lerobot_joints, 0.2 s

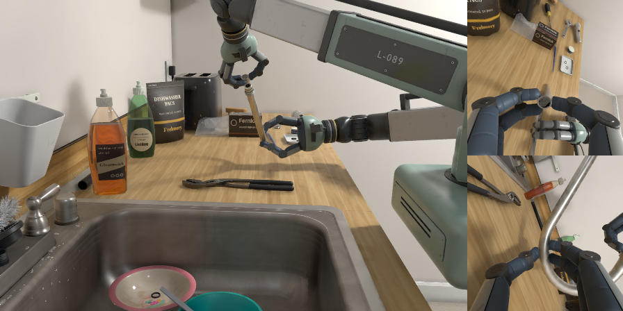R joints -44 78 246 93 -55 -84, 476 524 990, -16 98 -9, 29 13 95, 9, tips 0 -14 144, 12 12 146, -12 11 145. L joints 53 106 154 36 -87 61, 542 575 1125, 64 -14 -76, 21 -91 35, 12, tips 0 16 129, 12 -15 131, -12 -10 130. Torso joints 646. Camera -615 523 1227, 97 7 -25, 7 -100 1
{"right_j1.pos": -44.2, "right_j2.pos": 77.5, "right_j3.pos": 246.1, "right_j4.pos": 92.7, "right_j5.pos": -55.1, "right_j6.pos": -84.0, "right_grip.pos": 7, "right_thumb_x.pos": 0.0, "right_thumb_y.pos": -14.5, "right_thumb_z.pos": 144.5, "right_index_x.pos": 11.5, "right_index_y.pos": 11.9, "right_index_z.pos": 145.5, "right_middle_x.pos": -11.5, "right_middle_y.pos": 11.3, "right_middle_z.pos": 145.5, "left_j1.pos": 52.6, "left_j2.pos": 105.7, "left_j3.pos": 154.1, "left_j4.pos": 36.5, "left_j5.pos": -86.6, "left_j6.pos": 61.5, "left_grip.pos": 9, "left_thumb_x.pos": 0.0, "left_thumb_y.pos": 16.1, "left_thumb_z.pos": 129.2, "left_index_x.pos": 11.5, "left_index_y.pos": -14.8, "left_index_z.pos": 130.9, "left_middle_x.pos": -11.5, "left_middle_y.pos": -10.4, "left_middle_z.pos": 130.0, "t1.pos": 646.1}

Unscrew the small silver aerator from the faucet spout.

{"right_j1.pos": -44.2, "right_j2.pos": 77.5, "right_j3.pos": 245.9, "right_j4.pos": 92.7, "right_j5.pos": -55.2, "right_j6.pos": -84.2, "right_grip.pos": 0, "right_thumb_x.pos": 0.0, "right_thumb_y.pos": 16.2, "right_thumb_z.pos": 127.5, "right_index_x.pos": 11.5, "right_index_y.pos": -16.0, "right_index_z.pos": 129.6, "right_middle_x.pos": -11.5, "right_middle_y.pos": -14.0, "right_middle_z.pos": 132.3, "left_j1.pos": 52.4, "left_j2.pos": 105.9, "left_j3.pos": 158.1, "left_j4.pos": 36.1, "left_j5.pos": -87.4, "left_j6.pos": 99.6, "left_grip.pos": 0, "left_thumb_x.pos": 0.0, "left_thumb_y.pos": 5.2, "left_thumb_z.pos": 122.4, "left_index_x.pos": 11.5, "left_index_y.pos": -4.6, "left_index_z.pos": 125.5, "left_middle_x.pos": -11.5, "left_middle_y.pos": -3.0, "left_middle_z.pos": 125.8, "t1.pos": 646.2}
